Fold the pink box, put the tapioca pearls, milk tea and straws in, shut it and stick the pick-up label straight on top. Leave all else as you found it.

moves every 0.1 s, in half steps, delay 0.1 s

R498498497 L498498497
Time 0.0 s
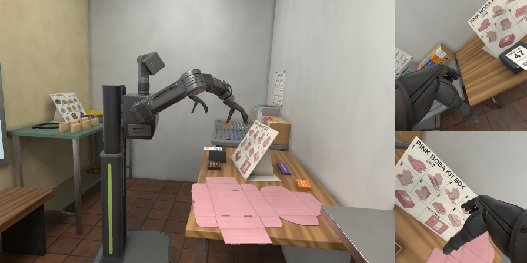C511 R555555608500600500600500506081t513490603i518589604m503590605r489590602l476588586e494504540 L507557728500600500400500494081t513510603i518411604m503410605r489410602l476412586e419544751

R499494498 L498494497
R499484498e501486502 L499484498e503484501
R499468498e501468502 L499466498e500468500
R496448498e501452502 L499448498e503450501
R496434498e500442500 L496432498e506442501
R496430498e500438500 L496430498e506438501
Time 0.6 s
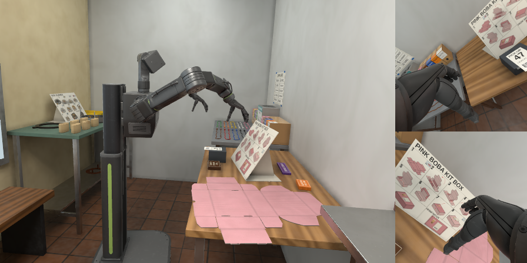C511 R555549608500600500600500506081t513490603i518589604m503590605r489590602l476588586e494498540 L507552728500600500400500494081t513510603i518411604m503410605r489410602l476412586e419538751

R498430497e501438502 L498430497e504436499
R498432497e501438502 L498432497e503434501
R499436498e501440502 L499436498e503436501
R498438497e501440502 L498436497e503438501
R498440497e501440502 L498438497e502440499
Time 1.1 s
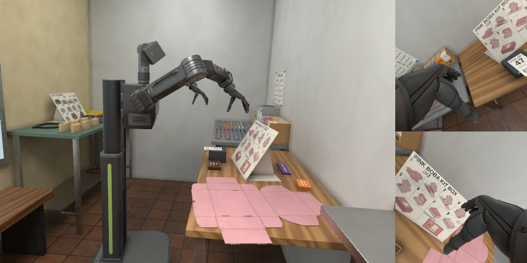C511 R555536608500600500600500506081t513490603i518589604m503590605r489590602l476588586e494486540 L507539728500600500400500494081t513510603i518411604m503410605r489410602l476412586e420526751

R498440497e501440502 L498438497e502440499
R498442497e501442502 L498440497e500440500
R499450498e503446501 L497448499e497444499
R497464499e504456502 L497464499e496454501
hold
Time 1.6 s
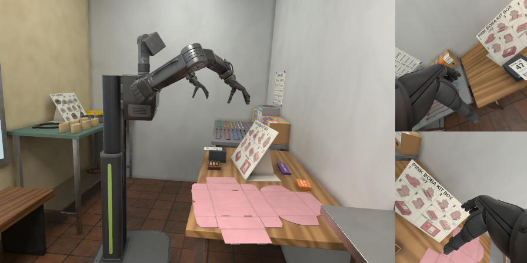C511 R555526608500600500600500506081t513490603i518589604m503590605r489590602l476588586e494475540 L507528728500600500400500494081t513510603i518411604m503410605r489410602l476412586e419515751

hold
L498496497
R498496497
L498496497
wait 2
B500498500
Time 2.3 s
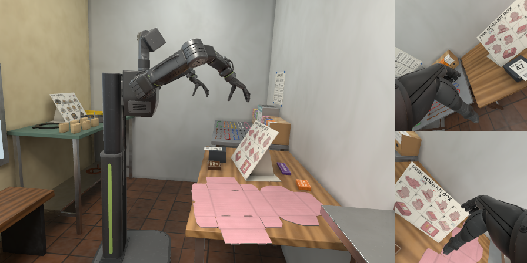C511 R555524608500600500600500506081t513490603i518589604m503590605r489590602l476588586e494473540 L507526728500600500400500494081t513510603i518411604m503410605r489410602l476412586e419513751

B500492500
B500483500
B501473500
B501463500
B501455500
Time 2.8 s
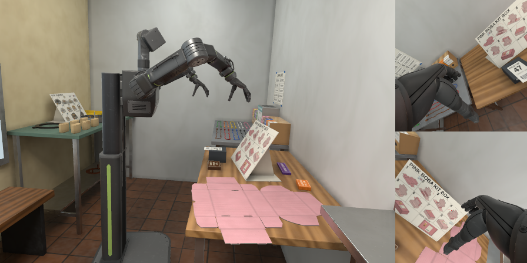C511 R555524600500600499600500506081t513490603i518589604m503590605r489590602l476588586e495474529 L507526721500600500400500494081t513510603i518411604m503410605r489410602l476412586e420513740

B501448500
B501442500
B501437500
B501433500
B501430500
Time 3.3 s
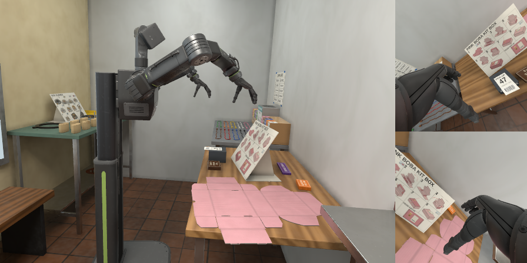C511 R558524571500600500600500506081t513490603i518589604m503590605r489590602l476588586e497473498 L509526691500600500400500494081t513510603i518411604m503410605r489410602l476412586e422513710

B501428500
B501427500
B501428500
B501431500
B501435500
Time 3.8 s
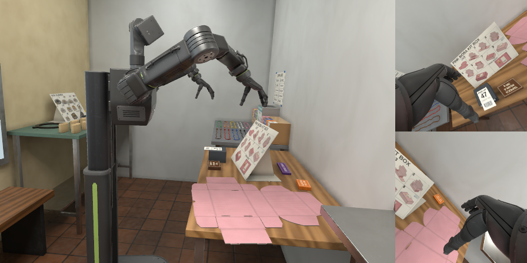C511 R560524533500600500600500506081t513490603i518589604m503590605r489590602l476588586e500473461 L512526653500600500400500494081t513510603i518411604m503410605r489410602l476412586e425513672

B501439500
B501445500
B501452500
B501460500
R498498504 B501468500
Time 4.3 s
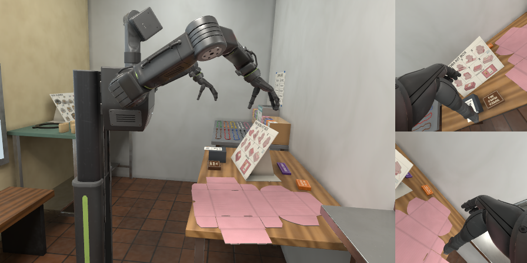C511 R563524503500600500600500506081t513490603i518589604m503590605r489590602l476588586e502473434 L514526623500600500400500494081t513510603i518411604m503410605r489410602l476412586e427513645

B501478500
B500487500
hold
hold
hold
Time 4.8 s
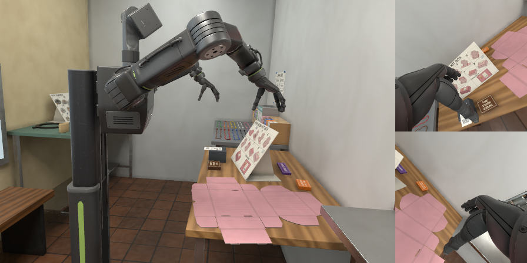C511 R564524495500600500600500506081t513490603i518589604m503590605r489590602l476588586e503473428 L515526615500600500400500494081t513510603i518411604m503410605r489410602l476412586e427513639

hold
hold
hold
hold
hold
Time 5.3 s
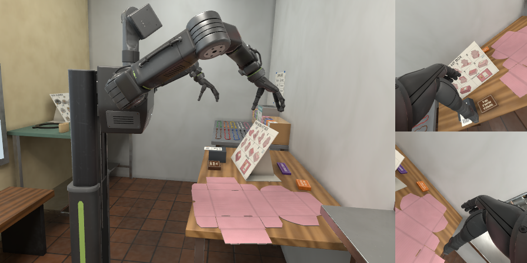C511 R564524496500600500600500506081t513490603i518589604m503590605r489590602l476588586e503473428 L515526616500600500400500494081t513510603i518411604m503410605r489410602l476412586e428513639

hold
hold
Ri499500500m500489500r500496501
Ri497500500m500467492r500476499l501487505
Ri496500500m501452473r501449481l504461502
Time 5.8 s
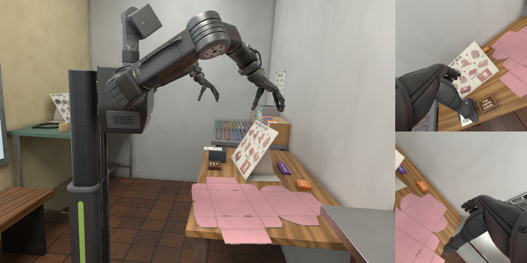C511 R563524496500600500600500506081t513490603i517589604m503583605r489587603l476588586e503473428 L515526616500600500400500494081t513510603i518411604m503410605r489410602l476412586e427513639

Ri496500500m502460461r502450459l506447481
Rm502480466r503471456l505460461
Rl503483465
hold
hold
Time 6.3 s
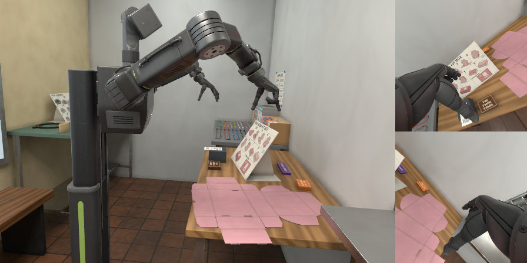C511 R563524496500600500600500506060t513490603i513588604m505537563r491534557l482532554e503473428 L515526616500600500400500494081t513510603i518411604m503410605r489410602l476412586e427513639

Rr500500499l501500498
L497500499
L498506504498500501500
Rl500500499 L496514512
L496522519496500501500e491516497
L496532527493500500500e483528497
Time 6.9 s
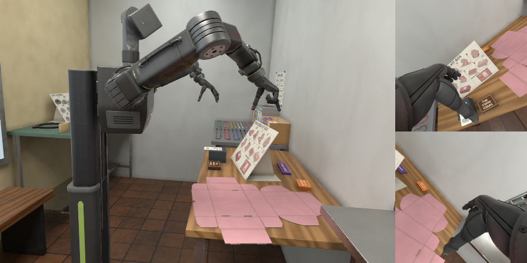C511 R563524496500600500600500506060t513489603i513588604m506537563r491534556l482532551e503473428 L515528618499600499400499494081t513510603i518411604m503410605r489410602l476412586e426514638

Rl500501499 L497544531488500501500e485536496
L498556533486502500500e484544494
L500570532484504501500e487554492
L502584528482506498500e489564488
L508598519479510497500e493572486
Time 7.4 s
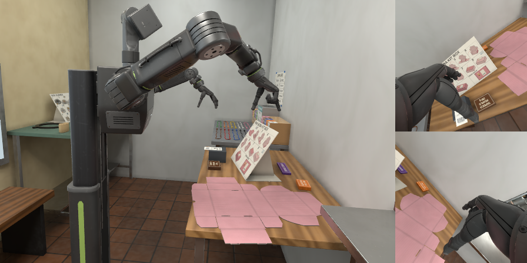C511 R563524496500600500600500506060t513489603i513588604m506537563r491534556l482533550e503473428 L515539624499599490400498496081t513510603i518411604m503410605r489410602l476412586e423523637

R498500497 L517612503478514496500e502582482
L526622485475518495500e514588478
L539630461474522494500e528596474
L552634434473528492500e545598470
L564634406473534489500e558598465
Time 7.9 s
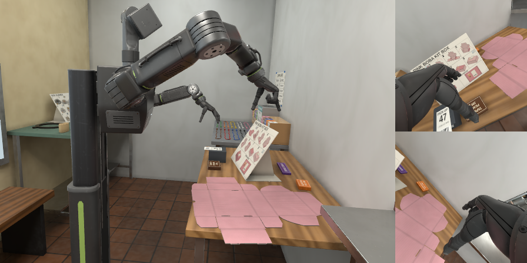C511 R563524496500600500600500506060t513489603i513588604m506537563r491534556l482533550e503473428 L521562621499596473400501508081t513510603i518411604m503410605r489410602l476412586e426539633

L575626376477540487500e575594461
L583616349480544485500e591588455
L587602325485550481500e604578451
L586586306488554479500e614564447
L582570297494556477500e620550445
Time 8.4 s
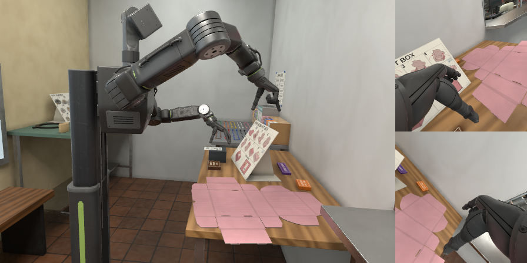C511 R563524496500600500600500506060t513489603i513588604m506537563r491534556l482533550e503473428 L536585593498592461407513536081t513510603i518411604m503410605r489410602l476412586e443556625

L574554292500558476500e624534444
L563542297506558474500e624518444
L553530307511558473500e623504446
L539522323515556473500e615492448
L531518343518552473500e607482451
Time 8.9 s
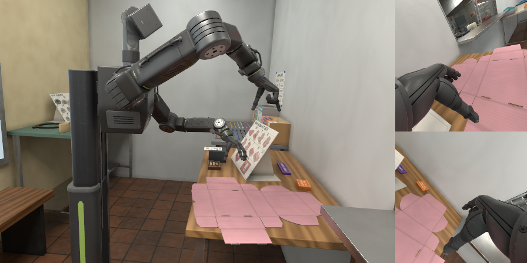C511 R564524496500600500600500506060t513489603i513588604m506537563r491534556l482533550e503473428 L549594556498594465430523568081t513510603i518411604m503410605r489410602l476412586e466559615

L523516366519548475500e596474456
L517512389519542475500e584472460
L512510412519538478500e572470463
L510508433516530482500e559472469
L507506449514524485500e546476476
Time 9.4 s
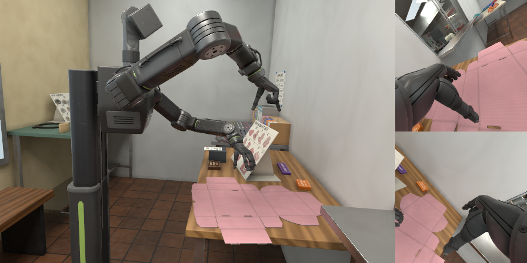C511 R564524495500600500600500506060t513489603i513588604m506537563r491534556l482533550e503473428 L553597535504597477456522587081t513510603i518411604m503410605r489410602l476412586e481554607

L504504466510516490500e534482482
L501502480507510493500
hold
hold
hold
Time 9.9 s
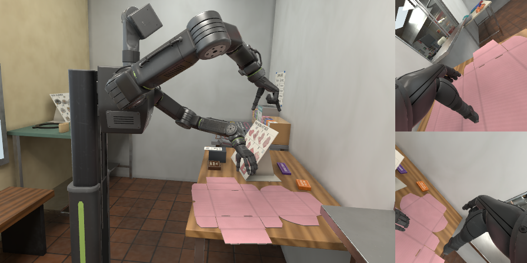C511 R563524496500600500600500506060t513489603i513588604m506537563r491534556l482533550e502473428 L554597531507598482464520591081t513510603i518411604m503410605r489410602l476412586e485552605

hold
hold
hold
L496498498
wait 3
R476538504502490492500t500502501i500498501 L487524499509500503500t500498501i500502501m500502500r500502500l500501501
R453578510503482486500t500507501i500493499 L478550496517502508500t500496501i500505501m500505500r500505500l500503502
R435614515505474479500t500510498i500488493 L469572494526502509500t500496501m500505500r500505500
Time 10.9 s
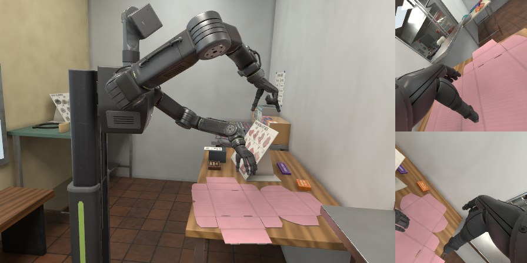C511 R561528496503600500600497509057t513491604i513584605m506537563r491534556l482533550e503475426 L552600531506599485464516592081t513508604i518413605m503412605r490412602l476413586e485552605

R426628516507470478500t500512494i500487489e512554468 L468578493528502510500t500495500i500505500m500505500r500505500l500503502
R423632518507468478500i500489488e517564472 L478558496522500507500t500497501i500501500m500501500r500504500l500504502
R419634519507466478500i500497494e521574478 L486534497t500486502i500506501m500503500
R420634521507466478500i500497496e525590483 Lt500498500i500502500r500502500l500501500
R420634521509466477500t499496491e526602485 Lt500490501i500506501m500503500l500501500
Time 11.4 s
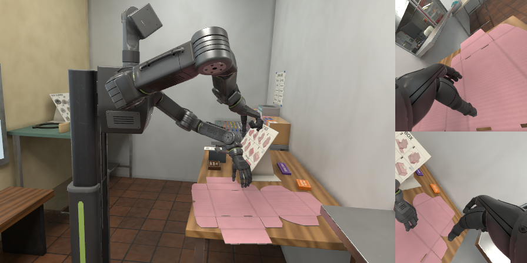C511 R548553499517598505594482528033t514508605i513570592m506537563r491534556l482533550e506487421 L549611530501600497464503593066t513498606i518421606m503418605r490418602l476418589e486554602

R420632521507468478500t499500488i500498499e526612492 Lt501476498i500513500m500508500
R420632521508470480500e523620499 Lt500504499i500498500m500501500
R417628527506474484500t500503494e524620510
R415624531505478487500t500503496e518630519
R412618538503484493500t499502500i500497500m500500499r500500499e514632531 Li500497499
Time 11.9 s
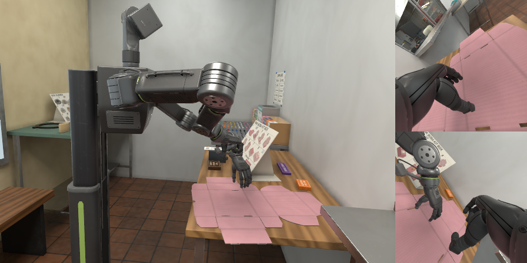C511 R534579504527595513584470544031t513509591i513568591m506537563r491534556l482533550e510509421 L548611530501600497464503593067t513500605i518420606m503420605r490419602l476419589e486554602

R409612545500490500500t500506501i501493499m500500498r500500498l500500498 Lm500499500
R406606550497498507500t500502500i500499500m499500500r501500500l501500500
R406600554495504513500t501500498i500503500m500500501r500500501
R417586549495506513500m500500501r500500501l500500501
R432568542495506513500t500499499e501570569
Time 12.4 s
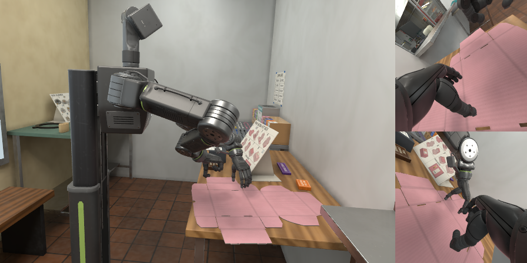C511 R517599513523596512584474547028t513511591i513567591m505537563r492534556l482533550e513532433 L548611530501600497464503593070t513502605i518419605m503419605r490419602l476419589e487554602

R440556536495504511500e495562557
R444548535497504509500e448618506
R446548534497504509500e381684467
R447552529495506511500e337706456
R448558523495508511500e329682476
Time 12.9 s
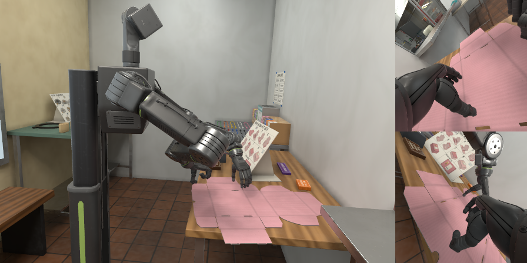C511 R506609522516598509587481545028t513511590i513568591m505537563r492534556l482533550e501557435 L549611530501600497464503593070t513502605i518419605m503419605r490419602l476419589e486554602

R455554516494508509500e358630497
R469538511e409576504
Re451536502
hold
hold
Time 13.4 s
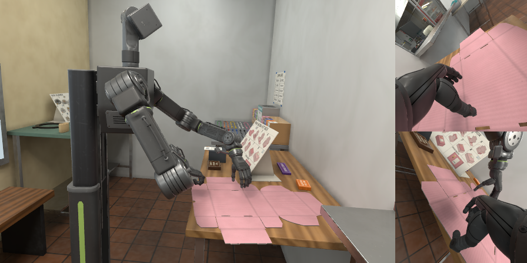C511 R500616524512599506589486543028t513511590i513568591m505537563r492534556l482533550e483573435 L548611530501600497464503593070t513502605i518419605m503419605r490419602l476419589e487554602

hold
hold
R495514521e481520518 L496530498
R495530542e459536540 L498558497
R492544563e440550558 L497572495
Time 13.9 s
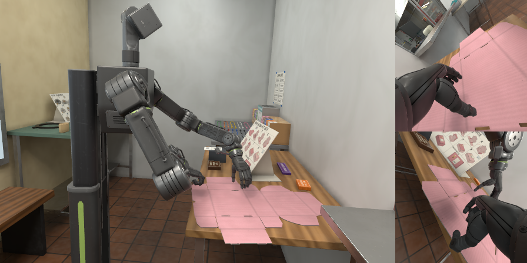C511 R500618526513599506589486543028t513511590i513568591m505537563r492534556l482533550e480576437 L548614530501600497464503593070t513502605i518419605m503419605r490419602l476419589e486556601

R493546568e433548565 L498564497
R493534551e447536550 L496550498
R496520529 L497534499
L497526499
L499520498
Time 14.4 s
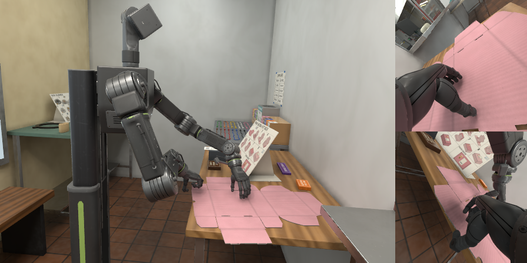C511 R499624535512599506589486542028t513511590i513568591m505537563r492534556l482533550e471582446 L548624530501600497464503593071t513502605i518419605m503419605r490419602l476419589e486559597

L499514498
hold
R500500500
Lt500498500
Lt499497500
hold
R500500500501500497500 Lt499496501
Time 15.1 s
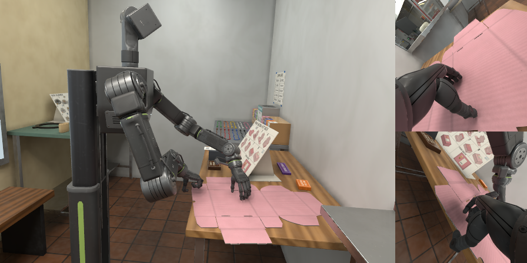C511 R499624535513599506589486542028t513511590i513568591m505537563r492534556l482533550e471582446 L548624530501600498464502593072t513504604i518419605m504419605r490419602l476419589e486559596

R500504500505500489500e478506493
R499508498510500479500e458512488
R498512497514500471500e453514484 Lt499496501m499500501
R498516497515500468500e460512484 Lt499495501
R504520499512498475500e476506490
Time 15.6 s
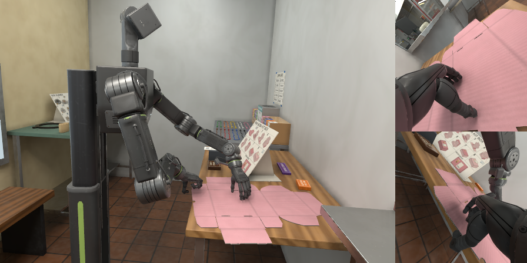C511 R499626535525596512587473541028t513511590i513568591m505537563r492534556l482533550e465584444 L548624530501600498464502593072t513504604i518419605m504419605r490419602l476419589e486559596

R513524501 Lt499495501
R526520502 L497512502498500501500
R534512504
R530502501 Lt498495501
R520492501
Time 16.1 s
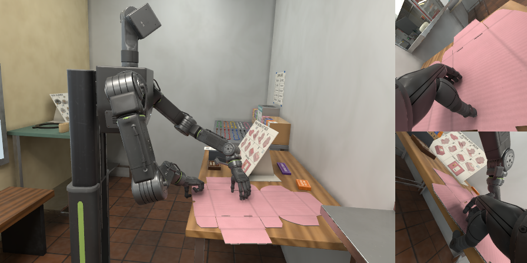C511 R504629535531594515584465541028t513511590i513568591m505537563r492534556l482533550e465584444 L548624530501600498464502593072t513503605i518419605m503419605r490419602l476419589e486559596

R510486500 Lt498494500m499501500
R508480497499500503500
R516470484497500507500 Lt500494501i500503501m500502500
R525458466495500513500 Lt500488501i500506501m500504500
R540440439493500512500t499500500e538472443
